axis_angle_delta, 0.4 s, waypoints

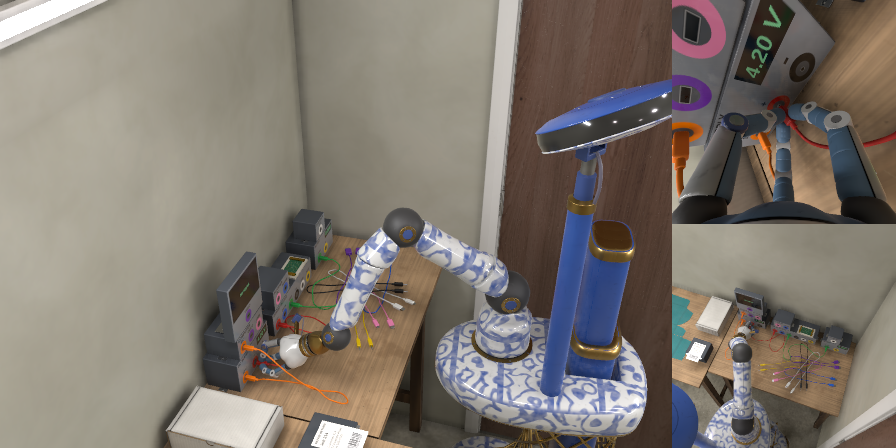R 679 151 874, 83 -9 -55, -55 6 -83, 9, tips 0 -7 144, 13 7 145, -14 7 145. Base. Camera 140 1453 2189, 20 -82 -54, -98 -21 -4

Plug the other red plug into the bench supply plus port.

position: -1.8 0.1 -0.7; rotation: -0.15 -0.99 -0.05 8.7; gripper: 1.7; thumb: 0.0 -0.8 0.3; index: 0.0 0.0 0.1; middle: 0.0 0.1 0.1
base: 0.0 0.0 0.0
